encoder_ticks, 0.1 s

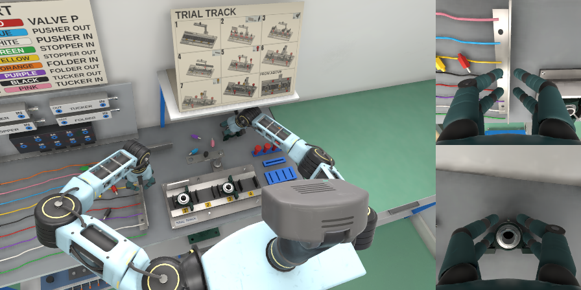R joints 56 22 -62 54 -132 60 -67, 660 -192 27, 39 5 -92, 12 -99 0, 27, tips 18 -23 129, 19 21 129, -19 31 131, -19 -31 131. L joints 86 49 -110 97 -96 67 -42, 475 232 63, 0 0 -100, -3 -100 0, 16, tips 19 16 131, 19 -16 131, -19 -16 131, -19 16 131. Torso joints 791. Base. Camera -2 256 1107, 46 -29 -84, -30 -94 15
2682,2299,1340,2664,549,2731,1281,27,18,-23,129,19,21,129,-19,31,131,-19,-31,131,3027,2606,792,3151,957,2810,1567,16,19,16,131,19,-16,131,-19,-16,131,-19,16,131,791,0,0,2048

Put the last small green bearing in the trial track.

2681,2300,1340,2666,548,2732,1282,0,18,-4,122,19,-8,115,-19,-10,114,-19,9,114,3027,2607,792,3152,956,2810,1567,16,19,16,131,19,-16,131,-19,-16,131,-19,16,131,791,0,0,2048
